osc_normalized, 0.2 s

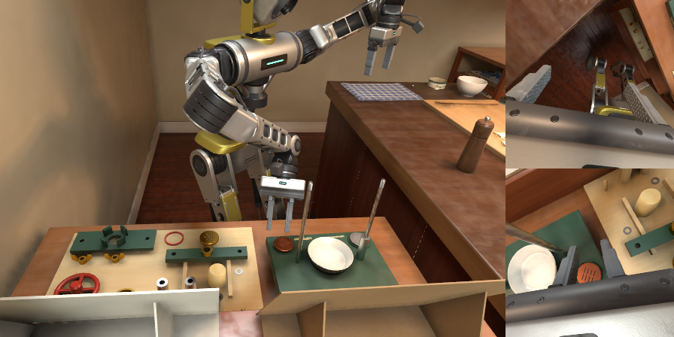R 392 -271 123, 40 -53 -75, -80 -60 0, 33. L 318 256 411, 0 0 -100, 0 -100 0, 110. Base. Camera 775 -802 703, -57 63 -54, 72 69 5

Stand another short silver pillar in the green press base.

[0.001, -0.291, -0.008, 0.005, -0.003, -0.013, 0.39, 0.000, 0.000, 0.000, 0.000, 0.000, 0.000, -1.00, 0.000, 0.000, 0.000]
